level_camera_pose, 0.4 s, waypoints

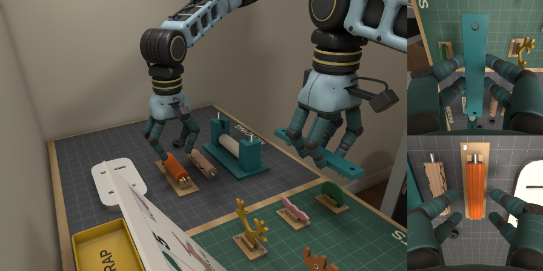R -79 334 586, 0 100 0, -89 0 -46, 40, tips 19 -28 131, 19 28 131, -19 28 131, -19 -28 131. L 177 251 413, 0 100 0, -89 0 -45, 19, tips 19 17 130, 19 -18 130, -19 -18 131, -19 17 130. Base. Camera 411, -1 46 89, 100 3 0
R480583396500600500411500454040t500500500i500500500m500500500r500500500 L544563353500600500411500455019t500500500i500500500m500500500r500500500 B500500500

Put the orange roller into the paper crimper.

R480595396500600500411500454039t500501500m500501500 L544563353500600500411500455004t500473486i500544467m500543468r500458470
